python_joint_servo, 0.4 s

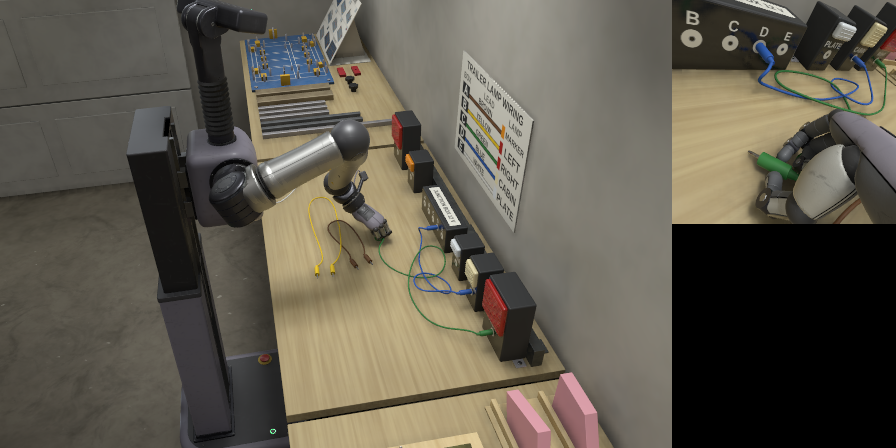R joints 115 -1 43 115 69 73 5, 445 10 826, 32 19 -93, 51 -86 0, 6, tips 14 24 91, 16 48 92, 5 36 62, -9 34 56. Torso joints 736. Base. Camera 112 -1310 1845, 12 80 -59, 98 -18 -4
arm.servo_j([2.013, -0.016, 0.757, 1.999, 1.207, 1.274, 0.082])
arm.gripper.move(0.006)
arm.move_thumb(0.014, 0.024, 0.091)
arm.move_index(0.016, 0.048, 0.092)
arm.move_middle(0.005, 0.036, 0.062)
arm.move_ring(-0.009, 0.034, 0.056)
torso.move(0.736)
base.move(0.000, 0.000, 0.000)

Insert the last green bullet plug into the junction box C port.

arm.servo_j([2.026, -0.009, 0.765, 2.006, 1.216, 1.276, 0.072])
arm.gripper.move(0.000)
arm.move_thumb(0.015, 0.033, 0.086)
arm.move_index(0.018, 0.036, 0.086)
arm.move_middle(0.005, 0.036, 0.061)
arm.move_ring(-0.009, 0.034, 0.055)
